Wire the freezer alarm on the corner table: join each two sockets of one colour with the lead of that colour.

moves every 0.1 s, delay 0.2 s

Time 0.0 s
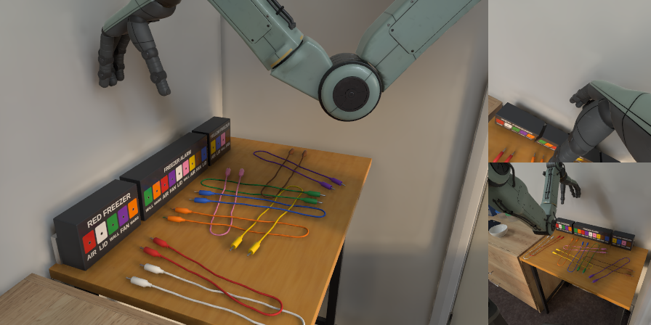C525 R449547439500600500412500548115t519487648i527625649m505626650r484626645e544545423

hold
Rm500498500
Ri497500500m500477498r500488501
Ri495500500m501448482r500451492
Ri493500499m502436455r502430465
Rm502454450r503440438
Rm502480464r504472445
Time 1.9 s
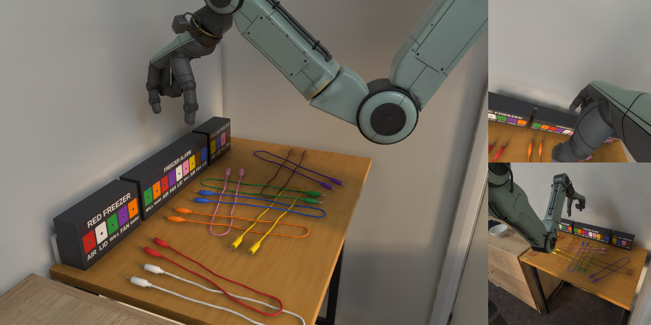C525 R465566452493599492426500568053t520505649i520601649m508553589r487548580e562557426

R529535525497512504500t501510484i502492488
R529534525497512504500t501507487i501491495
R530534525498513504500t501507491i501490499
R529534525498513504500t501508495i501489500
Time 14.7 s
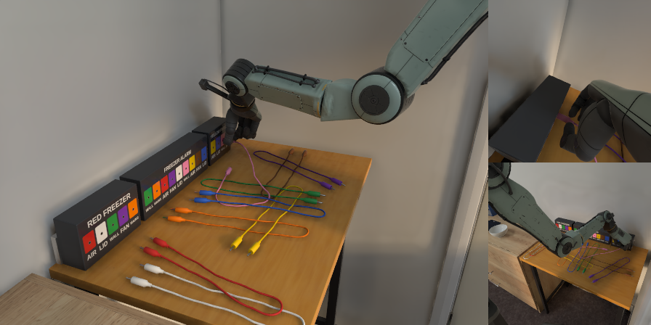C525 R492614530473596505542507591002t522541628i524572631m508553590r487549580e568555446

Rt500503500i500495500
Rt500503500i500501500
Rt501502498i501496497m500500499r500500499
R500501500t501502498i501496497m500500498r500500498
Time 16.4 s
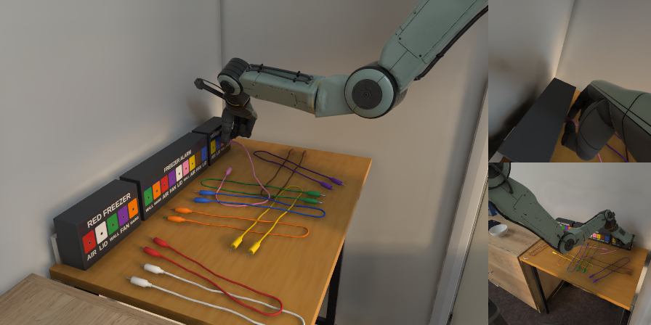C525 R489614531473596505542507591000t521543628i525568631m508553583r487549574e565553448

hold
Rt503508496i501491495
R497500500t501503499i500497499
R498500500t500499500i499500500r500500501
R499500499i499501500
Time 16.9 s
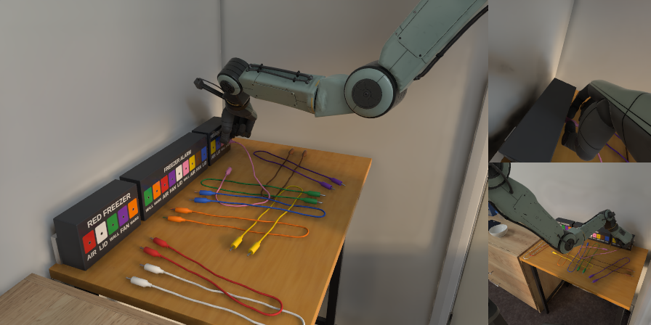C525 R489614531473596505542507591000t521543628i526568631m508553583r487549573e564553448

R500500499t500498500i500501500
Rt500498500i500501500
R501497499
R505488497500499500500t500495500i499505500
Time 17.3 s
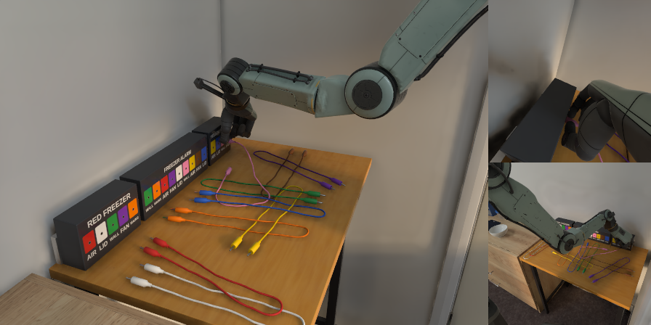C525 R488614531473596505542507591000t521542628i525570631m508553583r487549574e565553448

R508481494500497500500t501496500i499506499m500500503r500499503
R506482482500493500500i499505499m500500505r500499504
R501488469500490500500i499502500m500500505r500499504
R495496460500490500500m500500504
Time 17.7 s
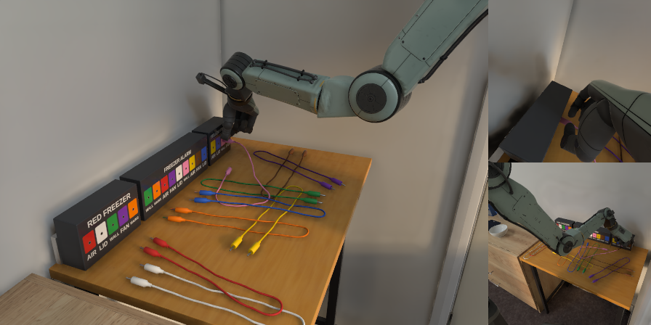C525 R490609529473596505540507592006t521538628i525574631m508553583r487549575e567555446

R491501457500490500500i500499500r500500502
R490503456500489500500
R490503456499489500500
R491502456499490500500
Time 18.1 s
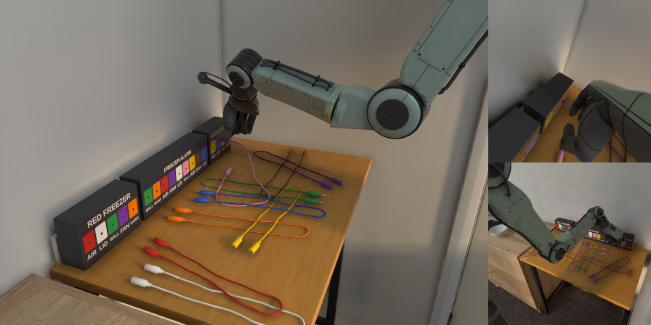C525 R489606513472596501525506597008t522537628i524576631m508552589r487548579e574560438

R491502457499490500500
R490503457499490500500
R490503458500489500500
R491508460500489501500
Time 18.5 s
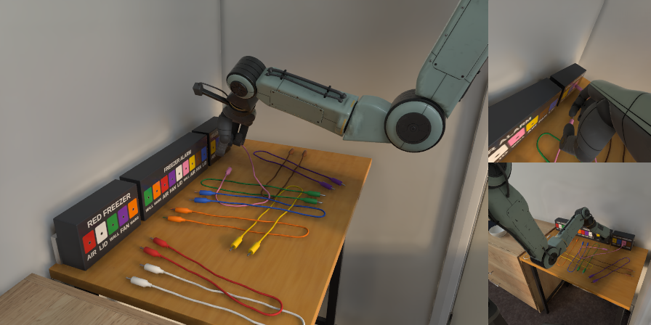C525 R485607493473596496509506599008t522537628i524575631m508552589r487548580e580563430

R493513464499490501500
R494517475499492500500
R497518486499494500500
R498512494
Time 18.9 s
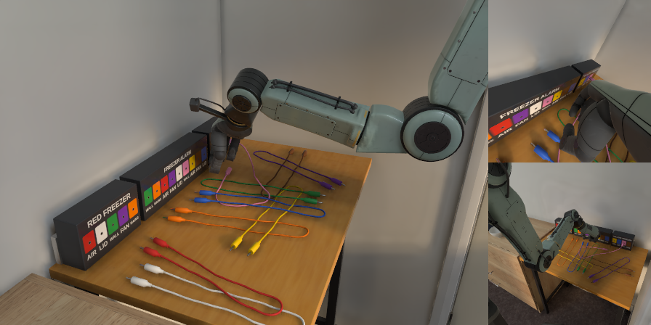C525 R481610475473596492493506600008t522537628i524575631m508552589r487548580e584565424

R500504499
hold
hold
R497509501
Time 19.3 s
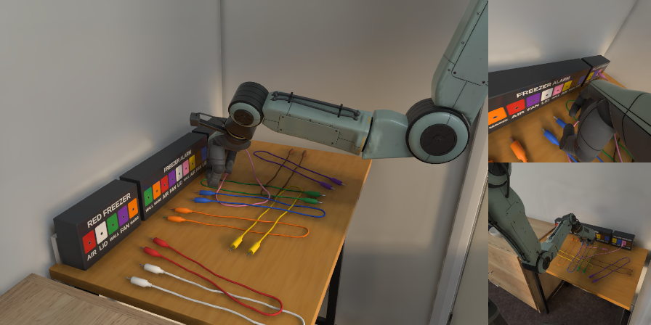C525 R480616471474596490488507599008t522537628i524575631m508552589r487548580e585565423

R493517502
R495517502
R499514501
R501511500
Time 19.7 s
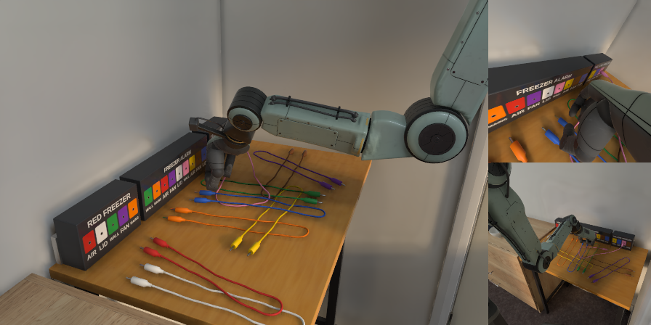C525 R479619472474596490488507599008t522537628i524575631m508552589r487548580e584565424

R500507500t501501501i500498500
R500504500t500504501i500495500
R500502500t500504500
Rt500504500i500495500
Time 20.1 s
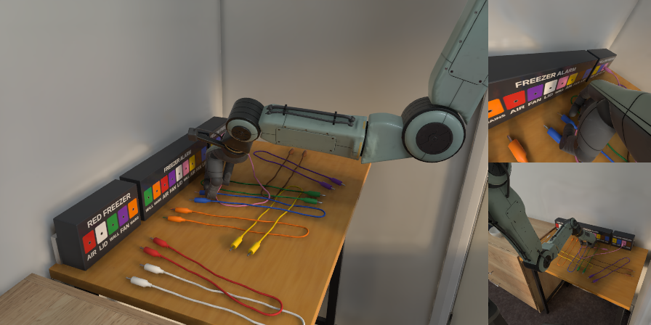C525 R478624472474596490488507599007t522537628i524575631m508552589r487548580e584565424

Rt500503500i500495500
Ri500495500
R500501500t500500499i500498499
Rt501504497i501496497m500500497r500500497
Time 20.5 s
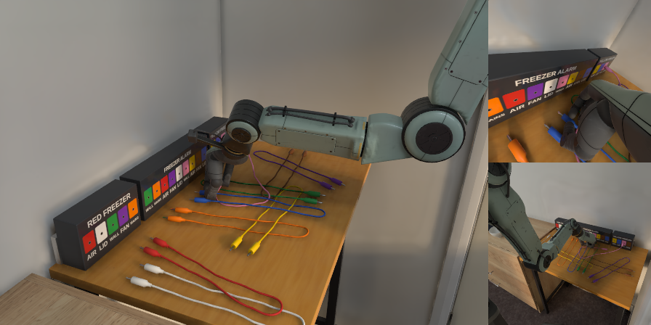C525 R478625472473596490488507599000t522541629i524569631m508552589r487548580e584565424

Rt502508495i502493495m500500496r500500496
Rt502509495i502492495
Rt501510496i501491496m500500496r500500496
Ri501491496m500500496
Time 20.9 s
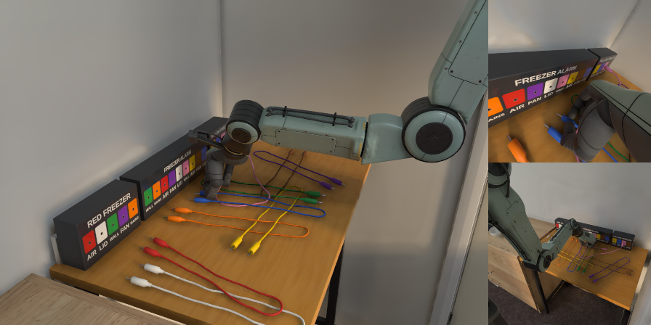C525 R478625472474596490488507599000t522542628i525567630m508553587r487548577e584565424

Rm500500496r500500497
Rt502509496m500500496r500501497
Rm500500496r500501497
hold
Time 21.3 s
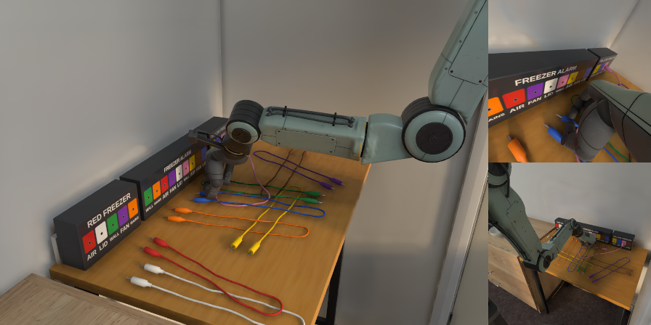C525 R478625472473596490488507599000t522543628i525567631m508553582r487548573e584565424

R500498500m500501497r500501497
R500493500
R502486501501502500500
R505480504503504500500m500501499r500502499
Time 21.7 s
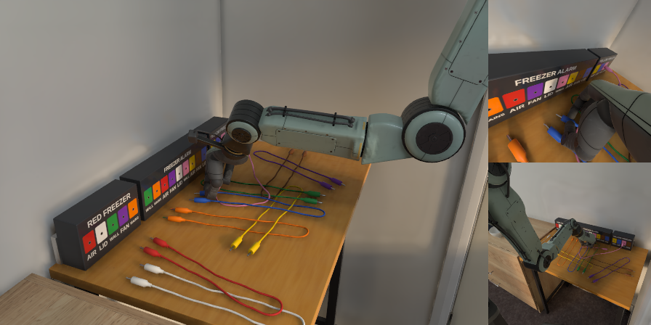C525 R478625472473596490488507599000t522543628i525567631m508553578r487550570e584565424

R510473510506507500500
R516465516508510499500
R522470523509511499500
R528485531510511499500
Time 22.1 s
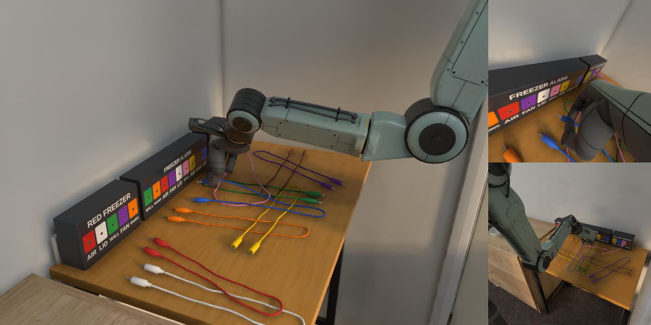C525 R481616474473596497495502600000t522543628i525567631m508554576r487552568e585565423

R532496538510511498500
R531500541509511498500
R526500542509511498500
R522501544509511498500
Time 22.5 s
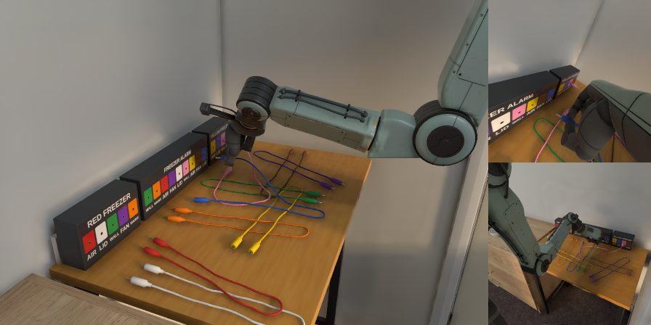C525 R493608488476596514511488599000t522543628i525567631m508555576r487552568e589566423

R510500545509511497500
R495500546509511497500
R485505537509510497500
R481512522508509497500
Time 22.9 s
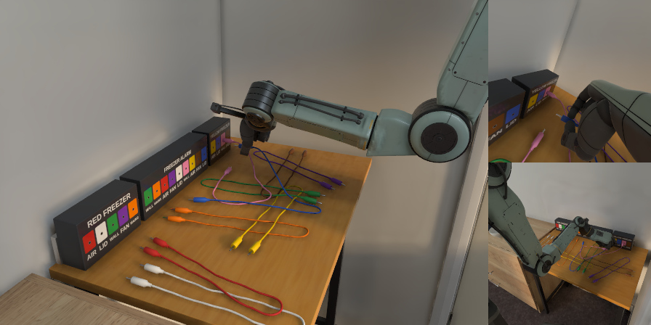C525 R502608508482594530526475593000t522543628i525567631m508555576r487552568e587565427

R483511511505506498500
R489505505
R495501502501501500500
hold
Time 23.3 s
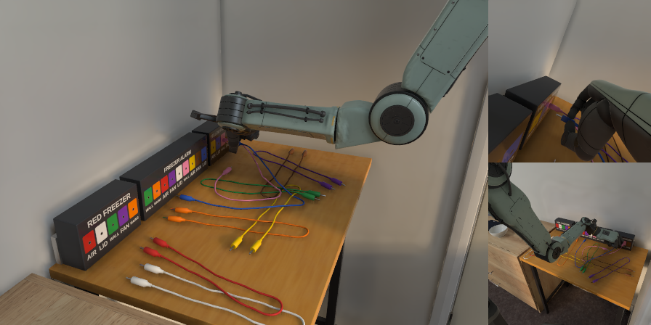C525 R495612520490591541537465586000t522543628i525567631m508555576r487552568e571560434

hold
hold
R494502502499498499500
R489504505499496498500
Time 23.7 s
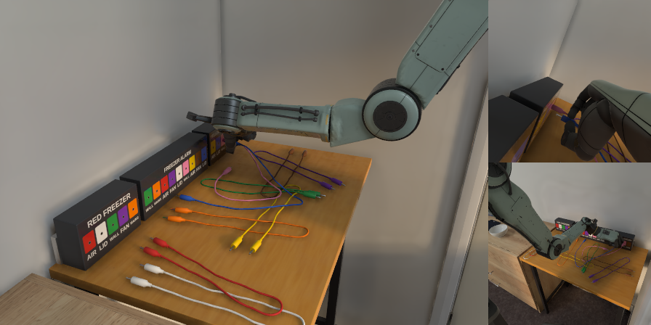C525 R494612521491590542538464585000t522543628i525567631m508555576r487552568e569559434

R490503505499497498500
R493501503
R495499502
R496500501
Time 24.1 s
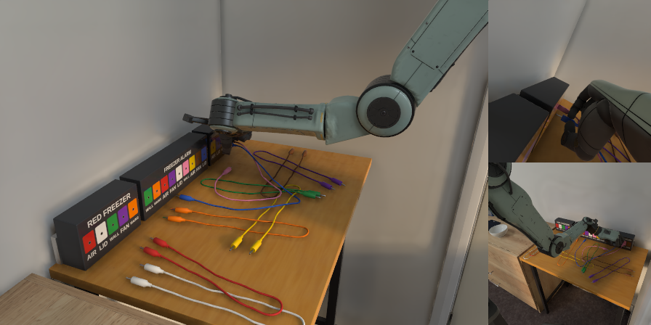C525 R491613522492591541534464587000t522543628i525567631m508555576r487552568e566557436

R495499501
R495500502
R495500502
Rt503508497i502490494
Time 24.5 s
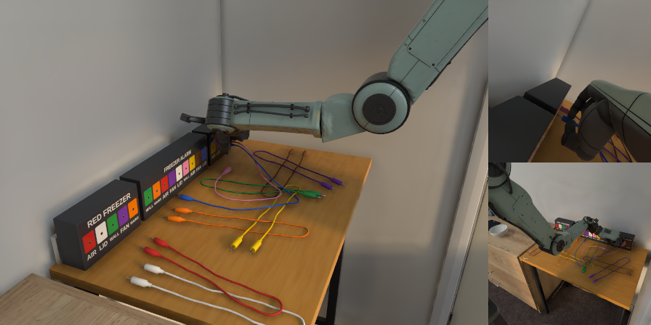C525 R490613523492591541534464587000t521543628i525567631m508555576r487552568e565556437

hold
hold
hold
hold
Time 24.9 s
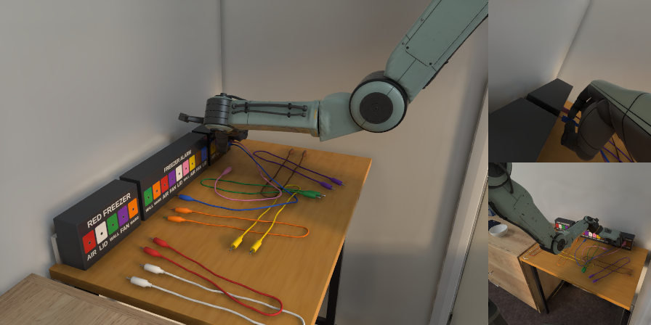C525 R489613523492591541534464587000t522543628i525567631m508555576r487552568e564556437

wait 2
Rt502511495i502488493m500499500
Rt503519490i504481487m500499501r500499501
R498499500t504523487i505478484r500499500
R496499500t504524486i505477483
R494499501i505476483m500500499r500500499
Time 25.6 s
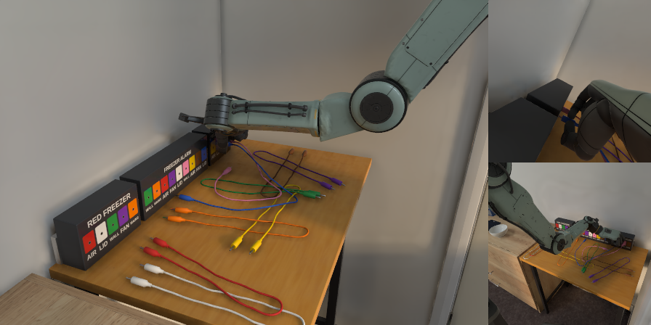C525 R489613523492591541534464587000t522543628i525567631m508554576r487552568e564556437

R491499502
R489499502t505523487
R488499503
R486498503
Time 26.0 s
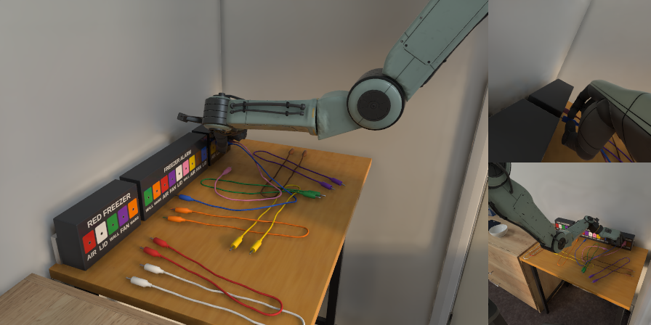C525 R488613524492591541534464587000t521544628i525568631m508554576r487551567e562555438

R486498504t505523485i505476483
hold
R492497501
hold
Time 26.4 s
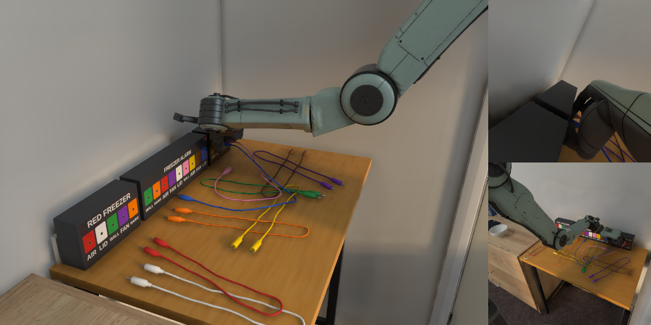C525 R485614525492591541534464587000t521544629i525568632m508554576r487551567e559553439

hold
hold
R496497499t504520488i504479486
R498497498t502509496i502490495
Rt500499500i500499500
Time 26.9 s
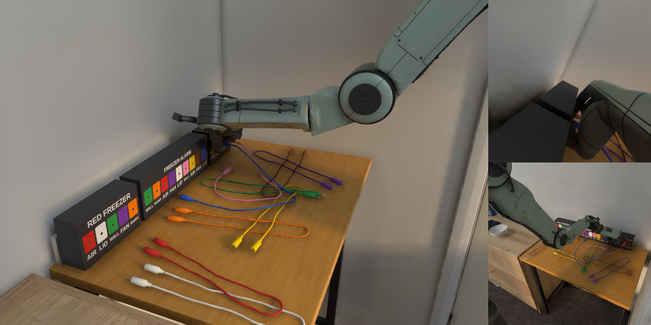C525 R485614525492591541534464587000t521544629i524568632m508554576r487551567e559553439

R498497498i499500500
R499497498t500499500i500501500
R500498499500500500500t500499500i500501499
R504499499498500504500t500497500i500502499
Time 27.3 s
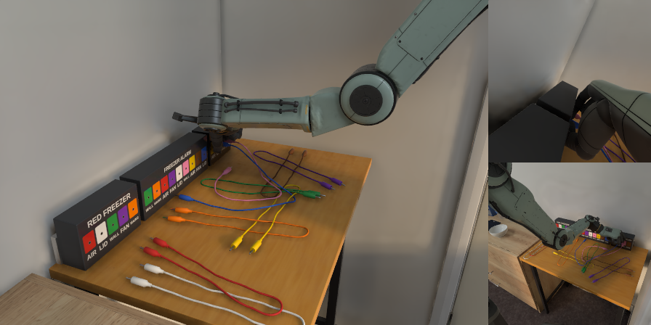C525 R484613525491591541534464587000t521543629i524569633m508554576r487551567e559553439

R508500498496499509500t500494500i499506499m500499503r500499502
R512501497495499512500t501496500i500506499m500499507r500499506
R513500497494499513500i500503499m500498509r500497508
R512501497494499514500i500500499m500499508r500498508
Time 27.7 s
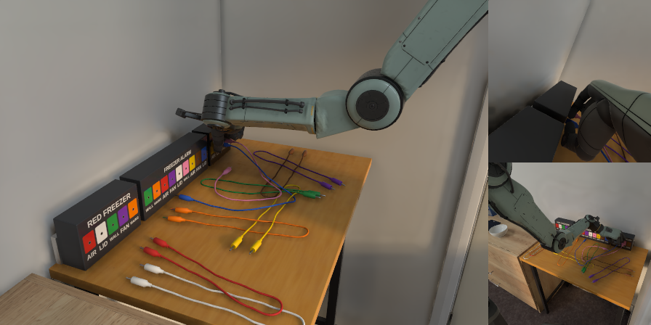C525 R486613524485591538536469588003t521541629i524572632m508553576r487551568e564556438

R511502497495499514500m500500506r500499506
R511502497495499514500m499501504r500500504
R511502497495499514500
R510503497496499512500m500501502
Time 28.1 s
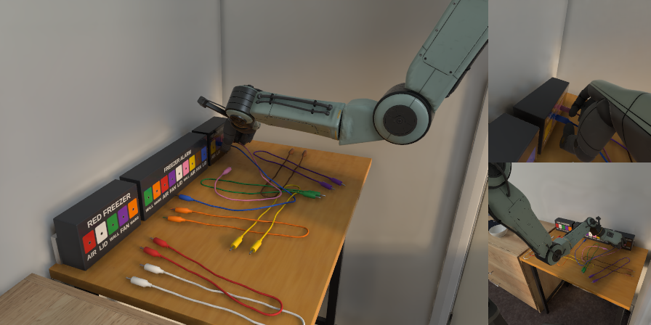C525 R490613522465589529539485591006t522538629i524575631m508551587r487548577e577562434

R508504498497499510500t500501500i500498500
R505504500498499506500t500505500i500495500m500500501
R502502502i501495500
Ri501495500
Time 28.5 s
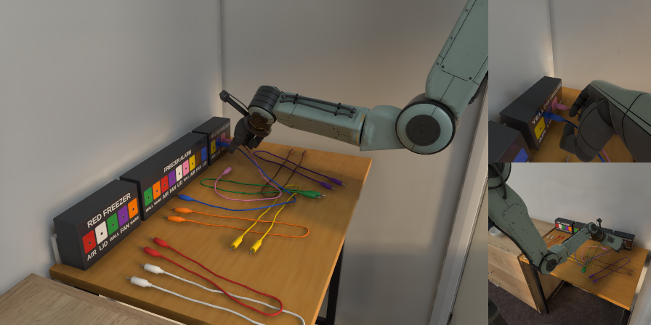C525 R494614520449583523539499592006t522539629i524574631m508553589r487548579e586565431

R499500501t501503500i501495500
R498500501t500503500i500495500
R498500501t500503500i500495500
R496500501t500504500i500495500
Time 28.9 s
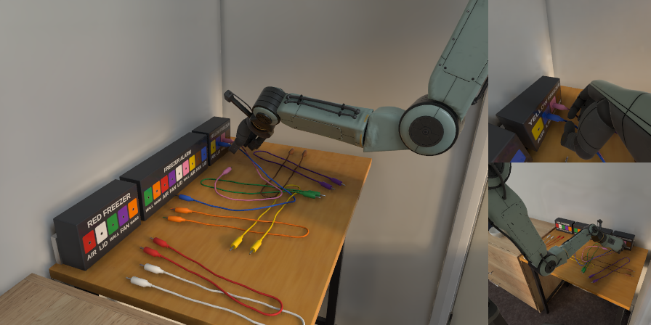C525 R494614521447582522539500592000t522543629i525568631m508552590r487548579e587565431

R494500502t501504499i501495499
R493500503t501505499i501495498
R492499503i501495498
R490499504t503508496i502491495m500500498r500500499
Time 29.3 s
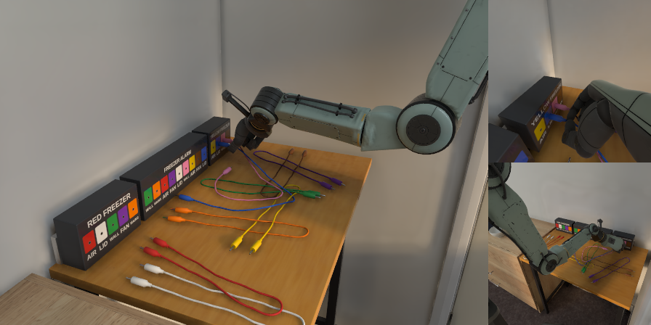C525 R493614522447582523539500592000t521546629i525564631m508552590r487548579e586564432

R489499504t505517489i504483488m500500496r500500496
R490499503t506524484i505477482
Ri505477483m500500496r500500496
R490499503i505477484m500500496r500500497
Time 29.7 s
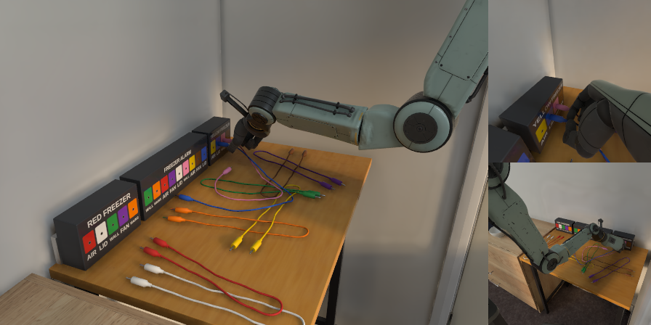C525 R492615522448582523539500592000t520547628i525563631m508552588r487548578e584564433

Rm500500496r500500497
Rm500500496r500501497
R491499503t506523486i505478485
R493499502t504515491i503486490m500500501r500500501
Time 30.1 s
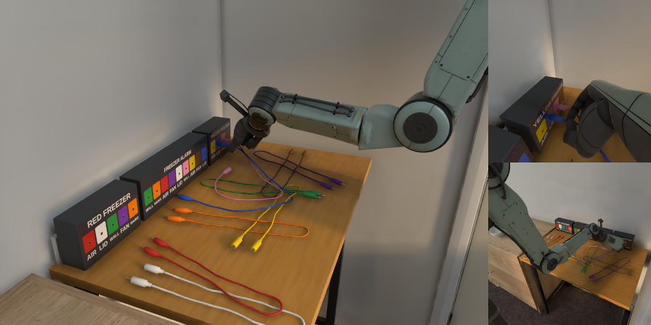C525 R492615522448582523539500592000t520548628i525563630m508552583r487548573e584564433

R496499501t503501497i500501497r500499505
R497499500t502491501i499510500m500500509r500499507
R499499500t502490501i498512501r500500506
R500498500t502490502i498512502
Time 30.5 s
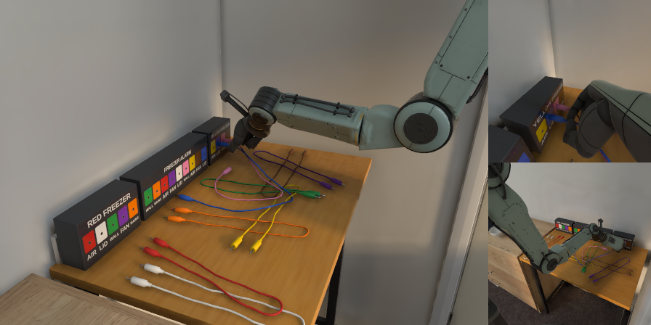C525 R492614522447582523539500592000t520548628i525564630m508552582r487549573e585564432

R502497499499501499500t501498501i499506502
R505489498498503499500t500498501i499506501
R506483495497507498500t500497500
R504483489495515496500t500497500i500501500
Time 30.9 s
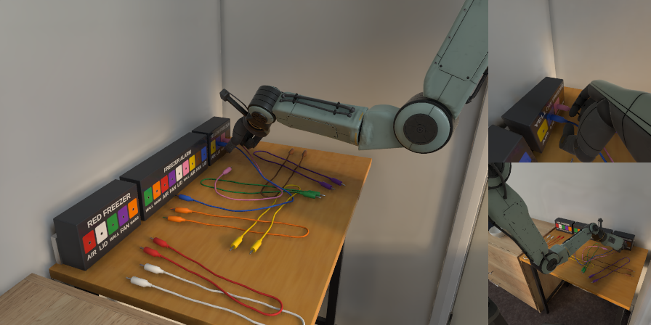C525 R492614522448582523539500592007t522538629i523576631m508552589r487549579e585564432

R500487485494521495500
R496494484494524495500i500498499
R493499485494525496500
R492500484494525498500
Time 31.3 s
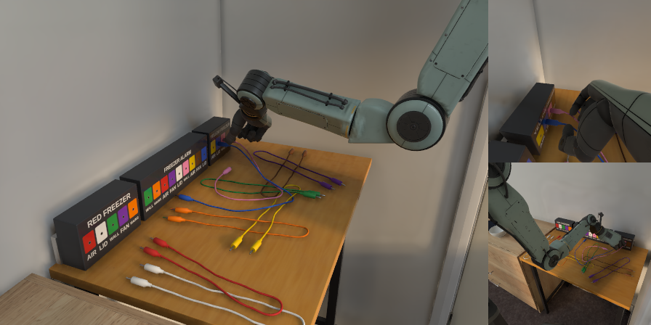C525 R494607518456586527558504582011t522536629i523579631m508552589r487549579e579563433

R492500483494525498500
R492501483493525498500
R491503483493525499500
R490509482492524500500
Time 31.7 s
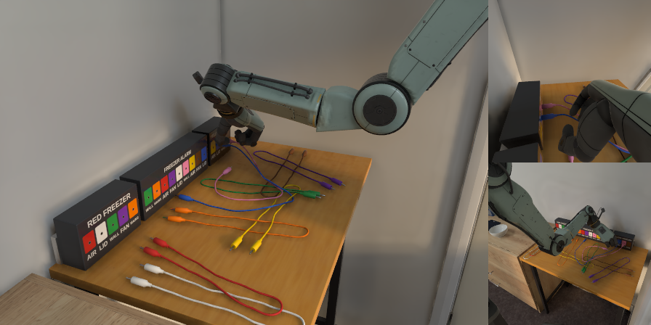C525 R492607511471590533584507554011t522535629i523578630m508552589r487549579e563555437

R490513481490522501500
R493515485491517501500
R496514491493512501500
R498508495496506501500
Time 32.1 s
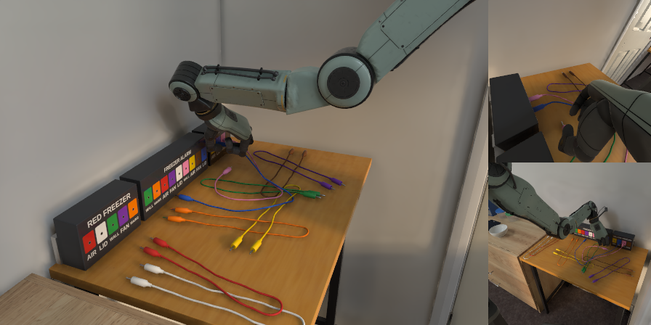C525 R488611503483594531597512519011t522535629i523578630m508552589r487549579e547544442

R499502499498502501500
R500500500
hold
R501502501
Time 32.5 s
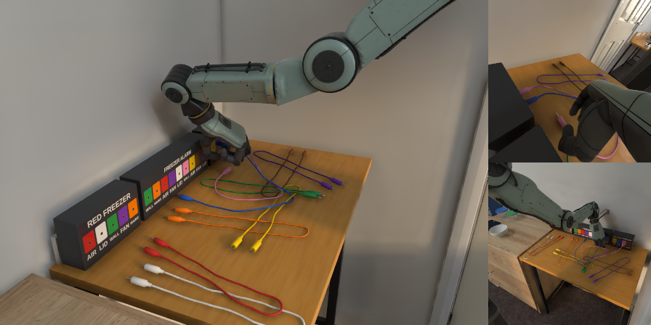C525 R487615500485595527599514507011t522535629i523578630m508552589r487549579e542539445

R502510504500502500500
R503518507500504500500
R502518505
R500514501
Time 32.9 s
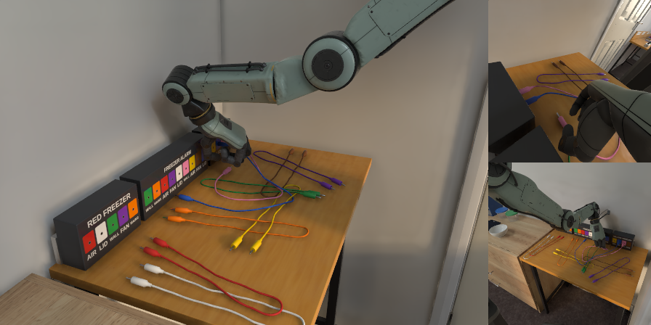C525 R487617501485595527599514506011t522535629i523578630m508552589r487549579e541538446

R500509499
R500506499
R500505499
R500504500
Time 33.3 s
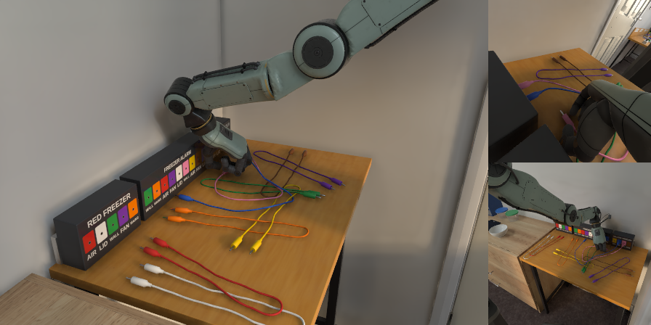C525 R488623502486595527599514503011t522535629i523578630m508552589r487549579e538533448

hold
hold
hold
R500502500
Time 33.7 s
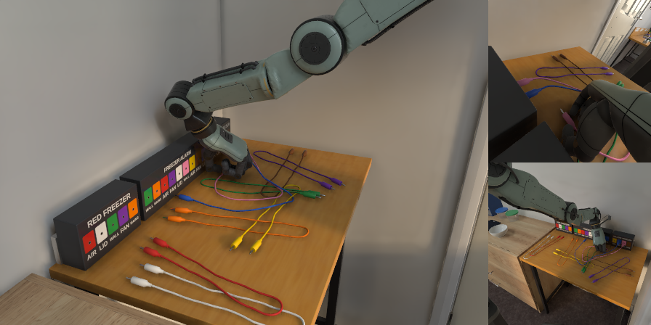C525 R488625502486595527599514503011t522535629i523578630m508552589r487549579e537532449

R500504500
R500504500i500500501
hold
hold
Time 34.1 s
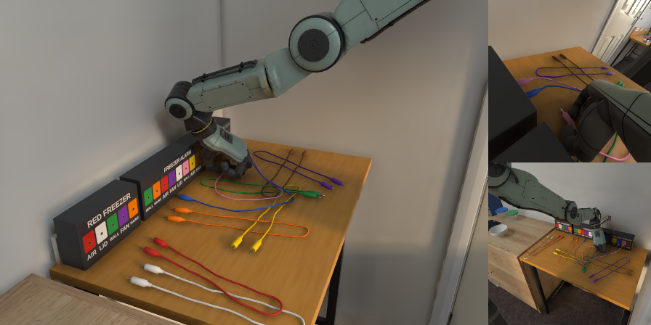C525 R488625502486595527599514503010t522535629i524577629m508552589r487549579e536531449

R499502501t500503500i500498502
R499500501t500504500i500497502
Rt500504500i500496501
Rt500503500i501495500
Ri501495500
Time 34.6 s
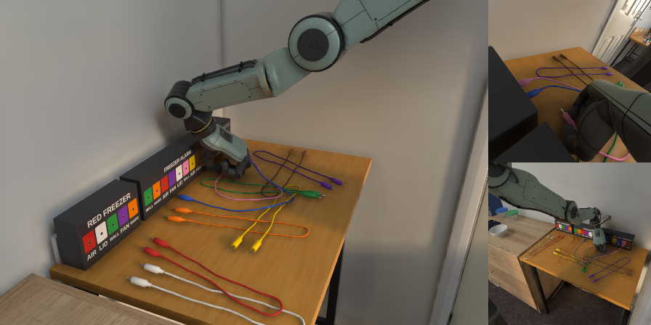C525 R488625502486595527599514503006t522538629i524575631m508552589r487549579e536530449

Ri501495500
R500501500t500498500i499500500
Rt500502498i500498498m500500499r500500499
R500501500t501506496i501495497m500500496r500500496
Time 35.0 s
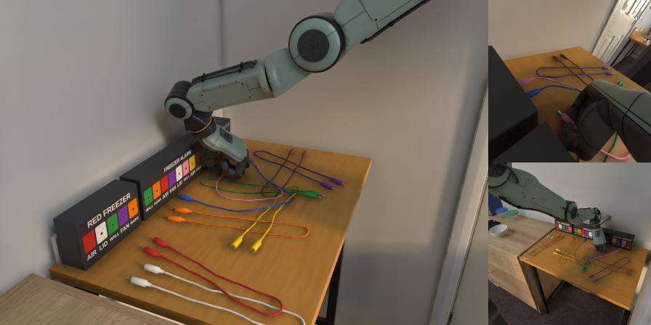C525 R488625502486595527599514503002t522540629i525569631m508552589r487549579e536531449

Rt500506498i501494498
Rm500500496r500500496
Rt501505499i501495498m500500496r500500497
Rt501504499i501496499m500500496r500500497
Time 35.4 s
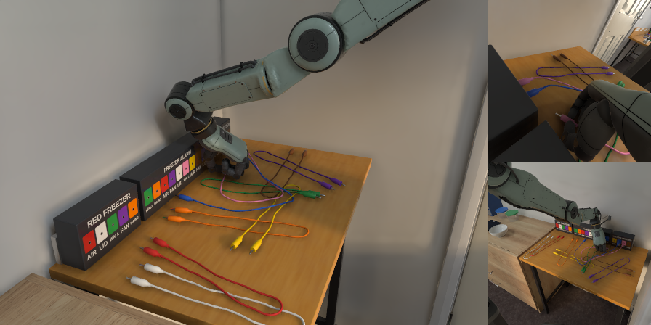C525 R488626502486595527599514503000t522542627i525567629m508552586r487549576e536531449

R500496500m500500496r500501497
R500492500t500503499m500500496r500501497
R500490499500497501500t500504499i500496498m500500496r500501497
R499488498500493502500
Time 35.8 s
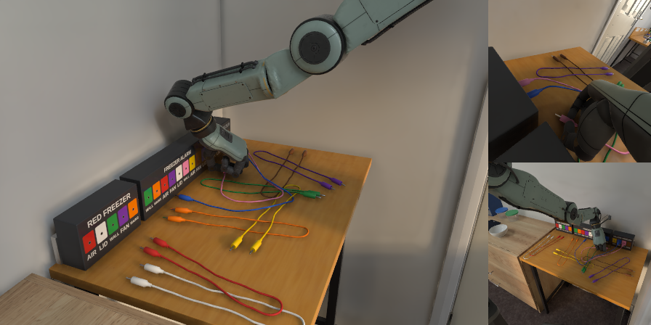C525 R488624502486595527599514503000t523542628i525567630m508553581r487549572e537532449

R500489497500492503500t501505498i501495497m500501497r500501498
R499488495500490503500t501507498i501493497r500501498
R498486493500486503500t501508497i501492496r500501498
R497485492500484504500t501509496i501491495r500501499
